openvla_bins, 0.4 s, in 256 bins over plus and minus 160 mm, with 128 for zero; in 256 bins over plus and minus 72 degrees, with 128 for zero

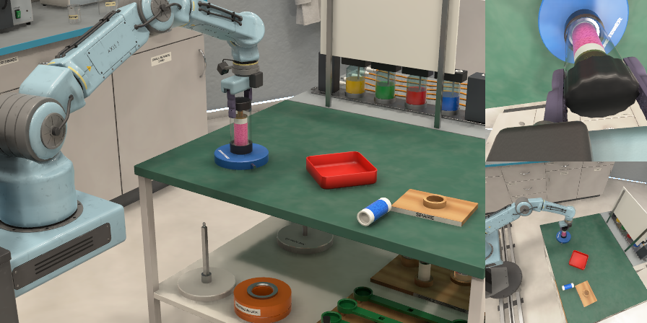R 10 -139 2053, 3 93 36, -61 30 -73, 53. Base. Camera 762, -2 -93 -37

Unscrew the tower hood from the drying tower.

111 127 131 126 50 97 155 128 128 128
